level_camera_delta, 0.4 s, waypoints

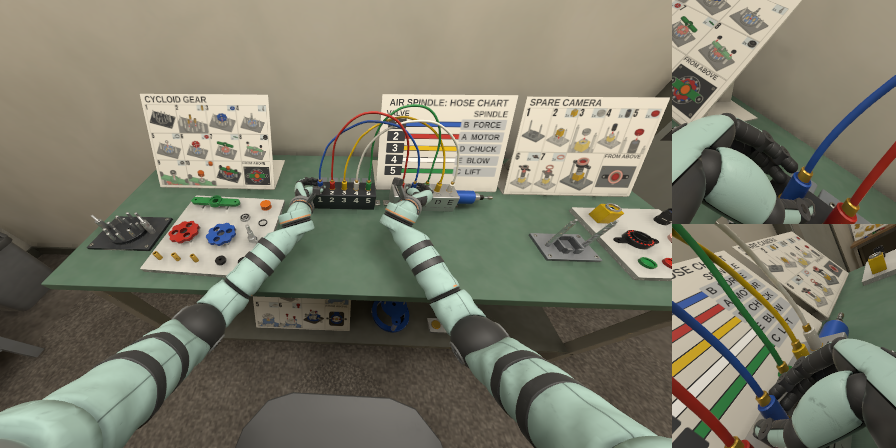R 239 436 552, -4 28 96, 100 3 3, 19, tips 13 24 105, 17 55 106, 3 55 106. L -57 437 565, 63 29 72, 74 5 -67, 24, tips 13 -21 104, 18 -58 106, 4 -58 105. Base. Camera 515, 0 74 67, 100 1 0

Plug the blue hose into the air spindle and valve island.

R531420377477476475499t500500500i500500500m500500500 L447420388488512529500t500500500i500500500m500500500 B500500500
